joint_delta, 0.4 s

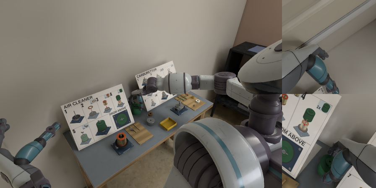R joints 89 17 -92 73 58 -46 47, 830 124 67, -6 13 -99, 92 39 0, 85, tips 21 6 153, 34 112 155, 9 110 155. L joints -4 29 91 141 75 -65 83, 274 626 562, 95 -31 6, -30 -95 -11, 119, tips 21 13 152, 30 -130 154, 6 -130 154. Torso joints 538. Base. Camera -160 453 914, 76 -29 -58, -36 -93 -1

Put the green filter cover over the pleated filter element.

R492497500494492506502487t500506500i500494500m500492500 L500500500500500500500500 B500500500
